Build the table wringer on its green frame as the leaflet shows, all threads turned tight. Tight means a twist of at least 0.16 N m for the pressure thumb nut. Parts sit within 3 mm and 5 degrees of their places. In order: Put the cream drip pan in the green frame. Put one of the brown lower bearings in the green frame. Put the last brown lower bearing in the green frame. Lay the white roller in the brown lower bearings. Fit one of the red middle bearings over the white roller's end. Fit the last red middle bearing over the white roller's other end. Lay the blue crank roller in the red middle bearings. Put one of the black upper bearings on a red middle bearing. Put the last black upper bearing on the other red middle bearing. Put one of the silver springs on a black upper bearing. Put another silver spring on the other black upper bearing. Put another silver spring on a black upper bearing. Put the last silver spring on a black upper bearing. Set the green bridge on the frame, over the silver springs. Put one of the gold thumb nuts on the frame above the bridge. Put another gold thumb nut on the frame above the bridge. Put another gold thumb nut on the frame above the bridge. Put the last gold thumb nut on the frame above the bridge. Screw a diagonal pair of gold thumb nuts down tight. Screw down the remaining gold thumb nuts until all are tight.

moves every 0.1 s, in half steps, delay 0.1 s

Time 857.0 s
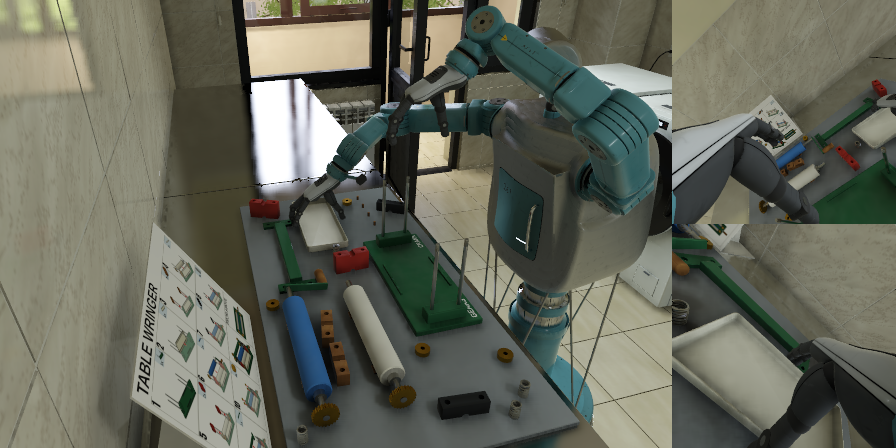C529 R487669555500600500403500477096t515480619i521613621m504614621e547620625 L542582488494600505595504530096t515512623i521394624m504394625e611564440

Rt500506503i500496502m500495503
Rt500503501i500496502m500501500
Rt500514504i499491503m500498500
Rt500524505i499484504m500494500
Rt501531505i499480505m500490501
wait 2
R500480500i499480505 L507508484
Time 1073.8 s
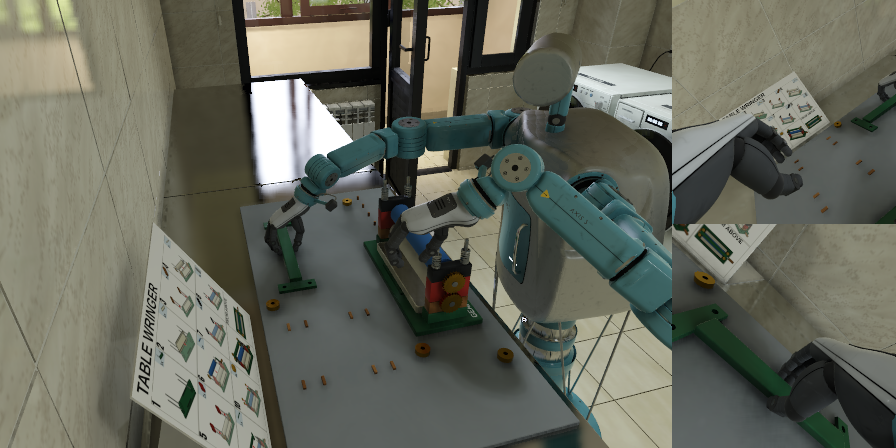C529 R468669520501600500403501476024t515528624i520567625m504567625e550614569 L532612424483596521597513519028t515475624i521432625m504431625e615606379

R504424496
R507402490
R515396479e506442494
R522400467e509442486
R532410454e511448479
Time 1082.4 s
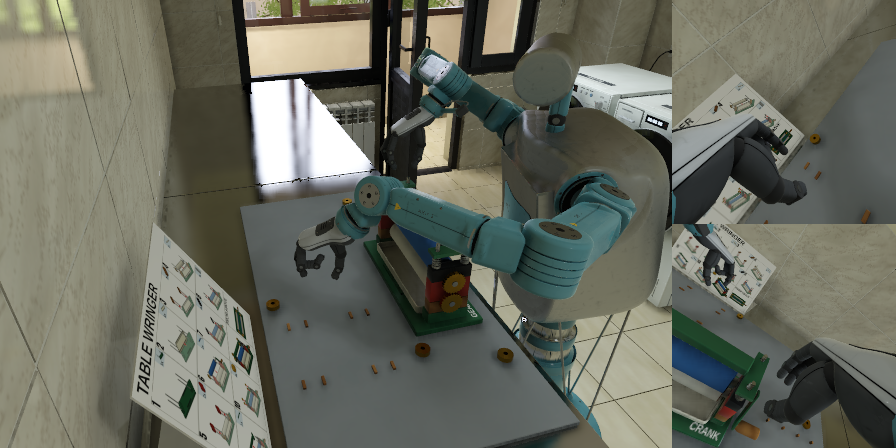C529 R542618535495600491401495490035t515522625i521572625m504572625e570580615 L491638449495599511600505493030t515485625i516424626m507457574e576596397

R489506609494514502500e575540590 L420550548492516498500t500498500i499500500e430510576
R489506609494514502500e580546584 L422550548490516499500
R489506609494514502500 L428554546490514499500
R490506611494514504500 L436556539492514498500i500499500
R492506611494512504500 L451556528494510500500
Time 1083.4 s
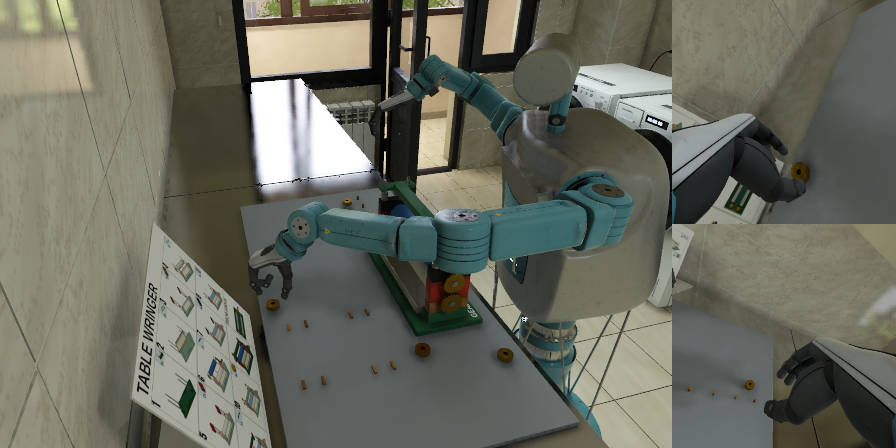C529 R537622596485597480402488516035t515522625i521572625m504572625e614605649 L464662466500600500596500473027t515482625i515424626m507457574e553608428

R494530574496510504500
R496534544
R497530518
R498518504
R500506500
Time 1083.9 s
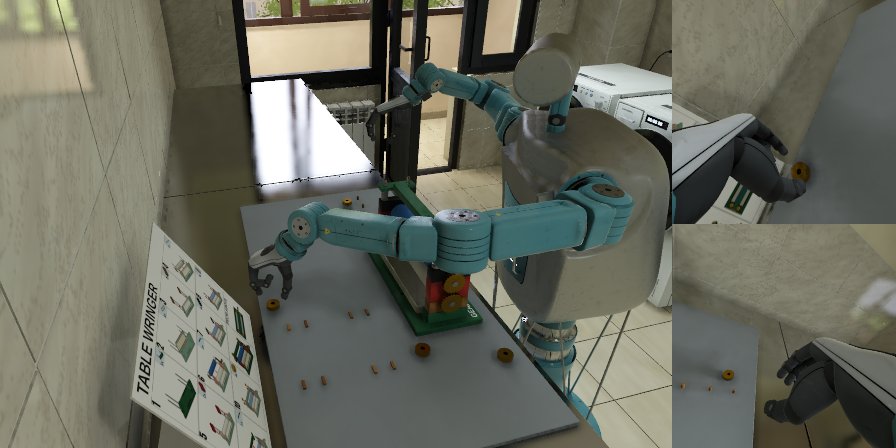C529 R535630609482596479403487522035t515522625i521572625m504572625e627611650 L464662466500600500596500473027t515482625i515424626m507457574e553608428

hold
hold
hold
L502516500
L502532498
L502536498
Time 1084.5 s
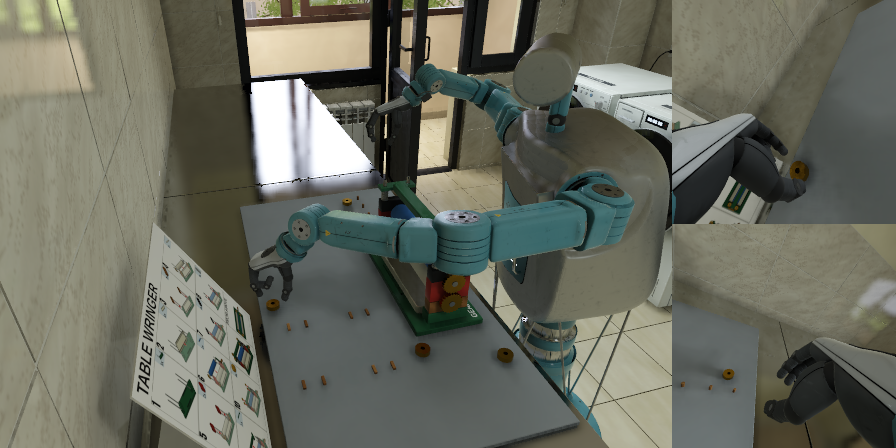C529 R536630609482596479403487522035t515522625i521572625m504572625e628611650 L465664466500600500596500473027t515482625i515424626m507457574e553608428

R500500500 L500530498
L502518500
hold
hold
Lt500497500i500504500
Lt500491500i500509500
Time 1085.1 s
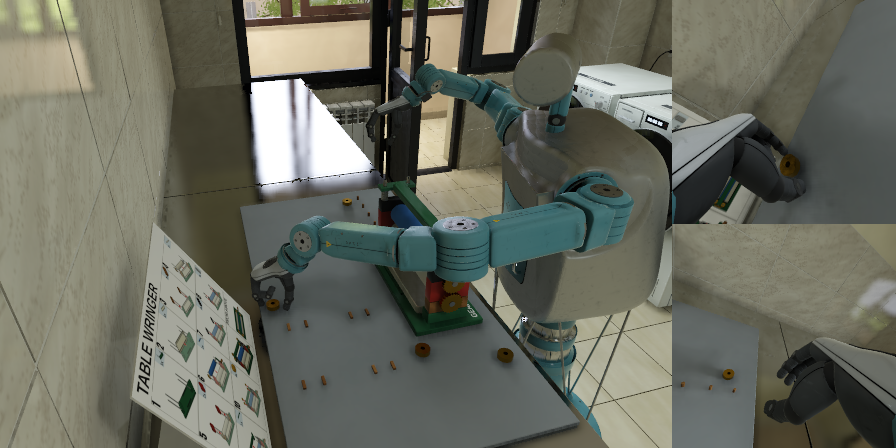C529 R536630609482596479403487522035t515522625i521572625m504572625e628611650 L465669465500600500596500473027t515482625i515424626m507457574e553611427

Lt500488500i501513500
Li500506500
Lt500497499i501504499
Lt500494497i501508497m500500497
Lt501490497i502513496
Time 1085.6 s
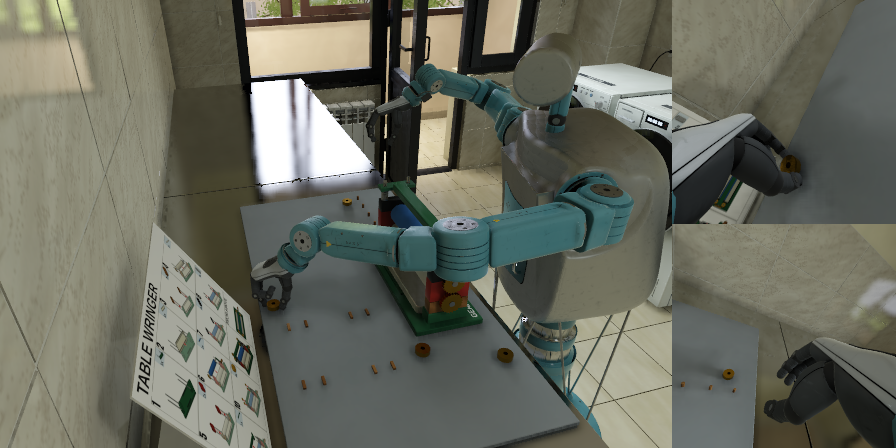C529 R536630609482596479403487522035t515522625i521572625m504572625e628611650 L465669465500600500596500473013t515473625i515433626m507457574e553611427

Lt501489497i501511497m500500497
Lt501488497i501511497m500500497
Lt501487497m500500497
Lm500500497
Lt501488497m500500497
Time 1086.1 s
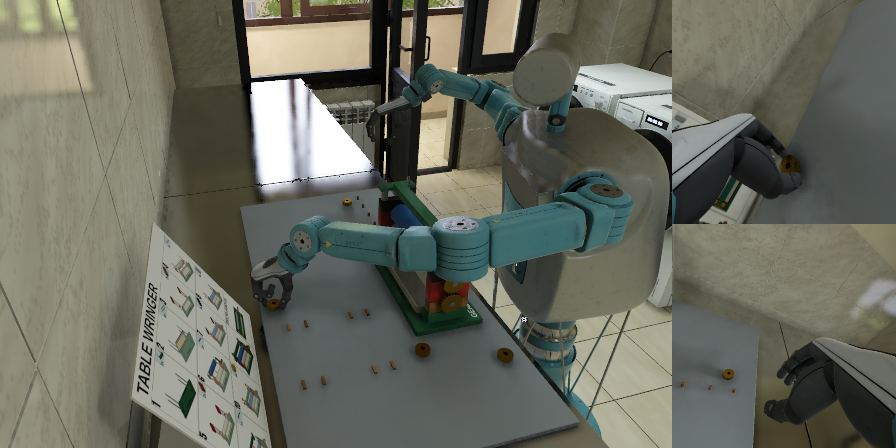C529 R536630609482596479403487522035t515522625i521572625m504572625e628611650 L465669465500600500596500473012t515473624i515435625m507456569e553611427

hold
L500496500m500500497
L502478504
L510456509502498502500e505468488
L529438525500492502500m500499498
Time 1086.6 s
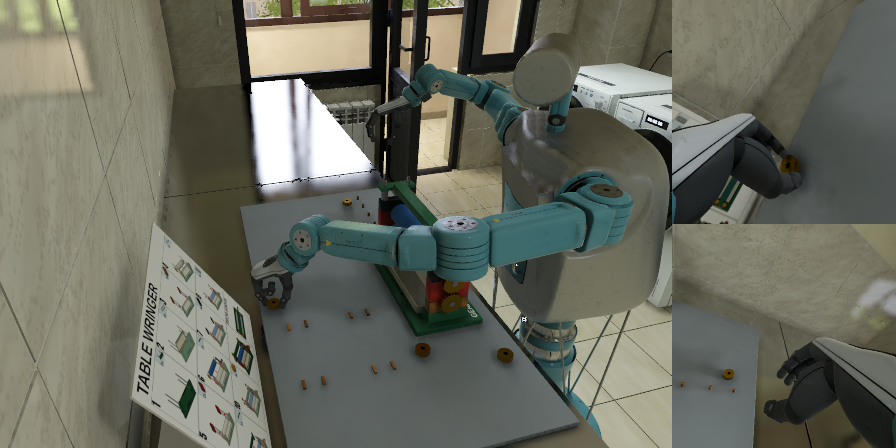C529 R535630609482596479403487522035t515522625i521572625m504572625e628611650 L465668465500600500596500473012t515473624i515435625m507456565e553611427

L548430538500486500500
L563432553500482498500
L569440559500482498500
L573446562500482500500
L575448564500482500500e509446512
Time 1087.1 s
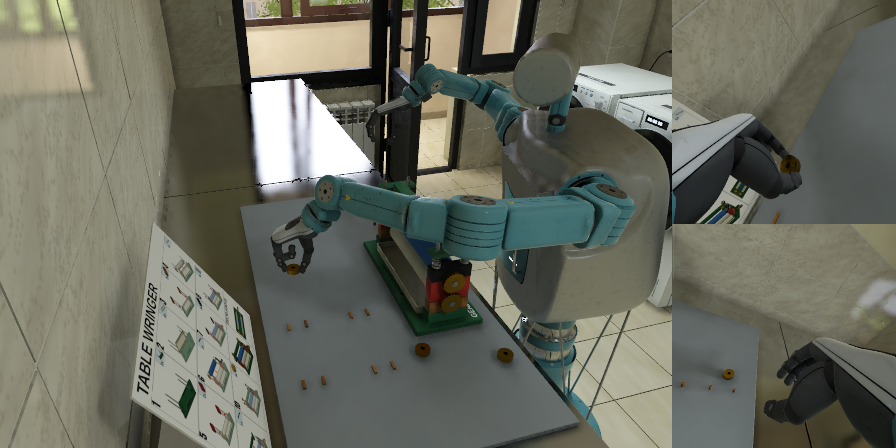C529 R536630609482596479403487522035t515522625i521572625m504572625e628611650 L478651476500600500599500485012t515473624i515435625m507455563e556597423

L577450566500482498500
L577450566502482498500
L577450566502482498500
L575450564500482500500
L575450566500482500500e505450552
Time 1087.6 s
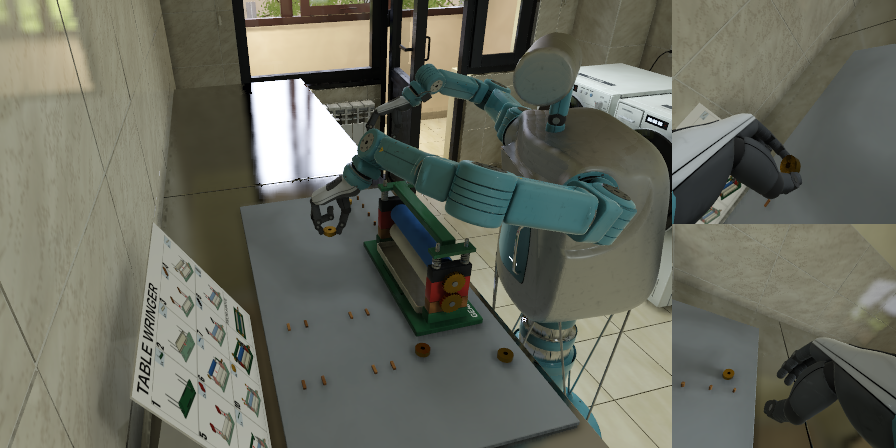C529 R535630609482596479403487522035t515522625i521572625m504572625e628611650 L498637493499600501600501501012t515473624i515435625m507455563e558585428

L575450566500482498500e509448554
L577450564500482498500
L575450564500482498500
L571452560500484500500
L565456555500486500500
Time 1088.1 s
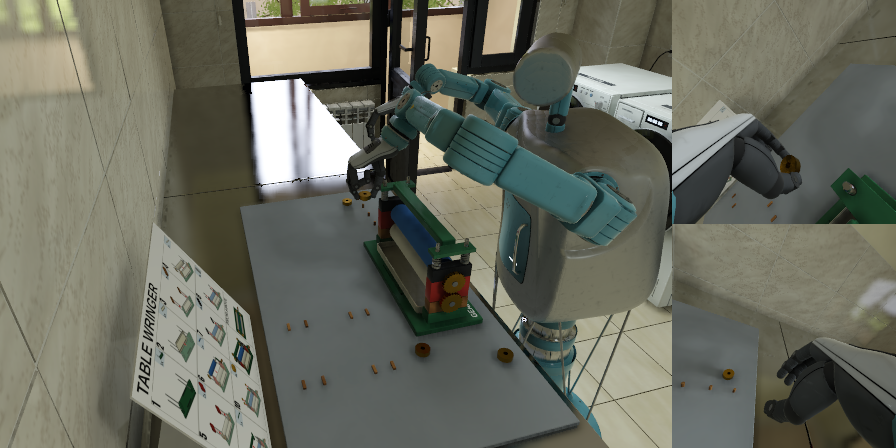C529 R536630609482596479403487522035t515522625i521572625m504572625e628611650 L519624510499600500598501518012t515473624i515435625m507455563e560572443

L550468544
L534478530500496498500
L517488513
L506496504
L500500500
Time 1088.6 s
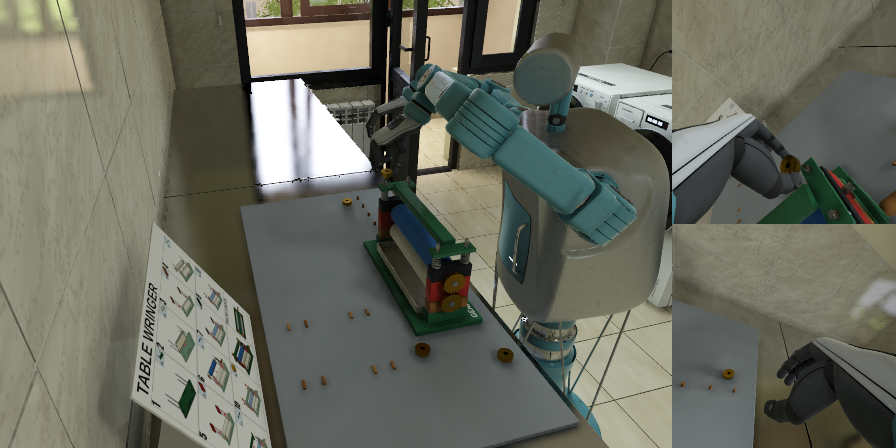C529 R536630609482596479403487522035t515522625i521572625m504572625e628611650 L530616520499600500597501525012t515473624i515435625m507455563e563566453

hold
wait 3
L500500502
L498502506
L497504510
L497506510500500498500
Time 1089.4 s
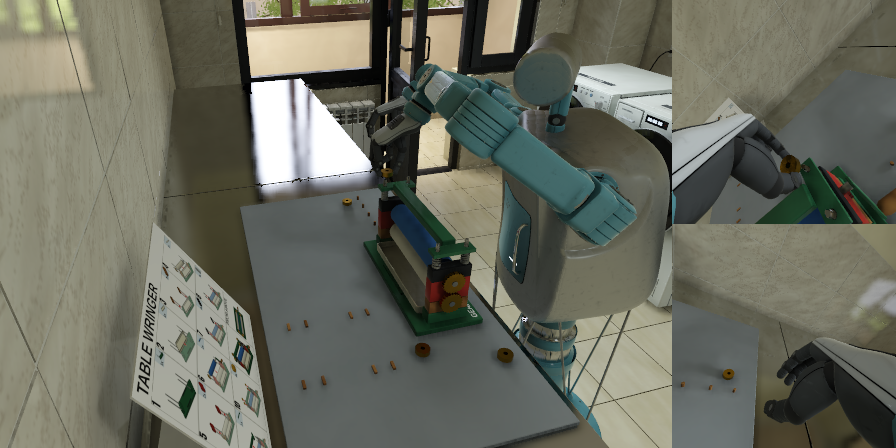C529 R536630609482596479403487522035t515522625i521572625m504572625e628611650 L530617521500600500597500525012t515473624i515435625m507455563e563566454

L497506510
L499506510
L498506506502500500500e502498504
L500510500
L500510498
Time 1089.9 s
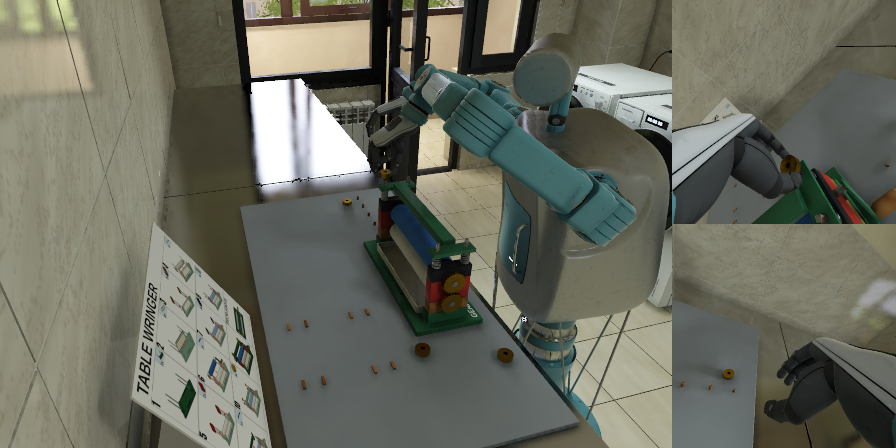C529 R536630609482596479403487522035t515522625i521572625m504572625e628611650 L530618523501600501597499525012t515473624i515435625m507455563e562567456

L500512500
L500512500
L500512500
L500510500
L500510500
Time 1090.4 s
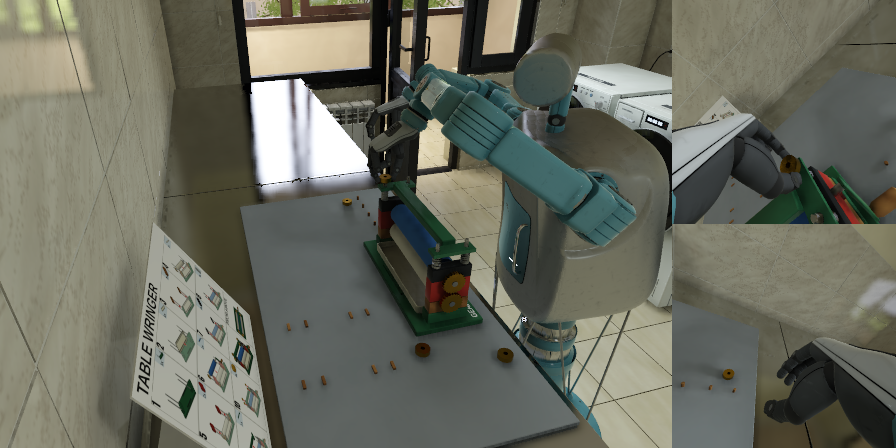C529 R536630609482596479403487522035t515522625i521572625m504572625e628611650 L530622523501600501597499525012t515473624i515435625m507455563e561568456

L500508500
hold
hold
L500500500
hold
hold
hold
L500500500
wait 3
Lt500490498i502510498
Lt500496499i501504499
Lt500501500i500499500
Lt500501500
Lt500502500i500499500
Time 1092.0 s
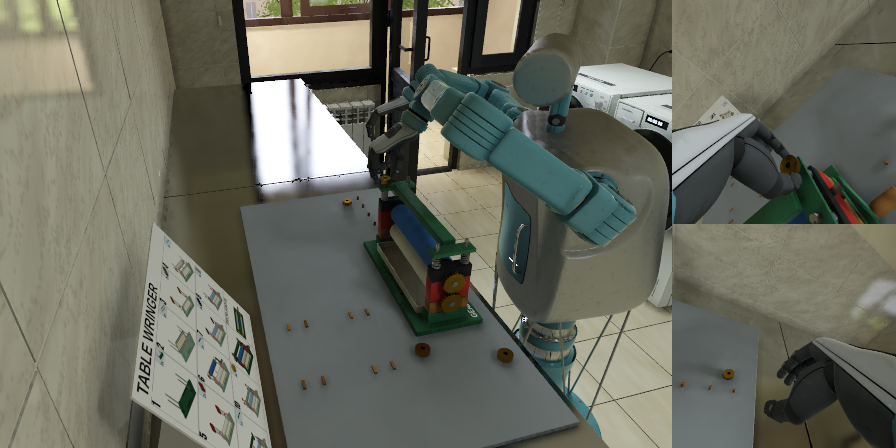C529 R536630609482596479403487522035t515522625i521572625m504572625e628611650 L530622523501600501597499525015t515474624i515433625m507455563e561569456

Lt500502500i500498500
Lt500504500i500496500
Lt500503500
Li500497500m500501505
Lt500501500i500498500m500502507
Lm499502507
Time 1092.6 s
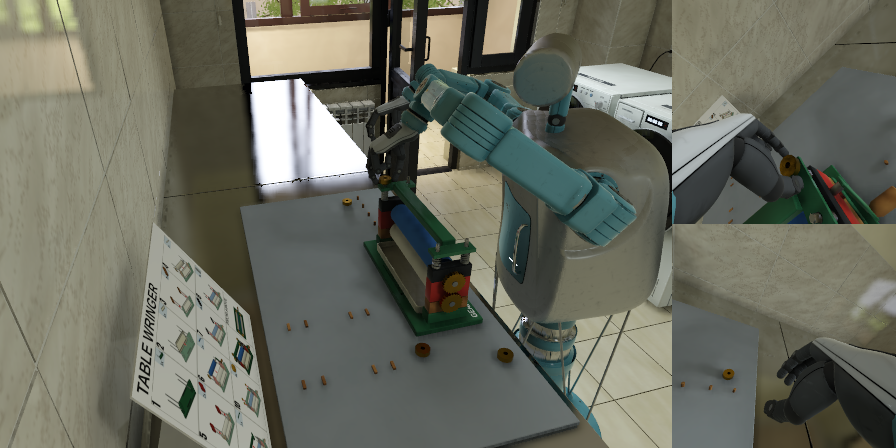C529 R536630609482596479403487522035t515522625i521572625m504572625e628611650 L530622523501600501597499525020t515478624i515429625m507456565e561569456

Lt500501500m499500506
Lm500499504
Lm500500502
Lm500499502
hold
L500488496
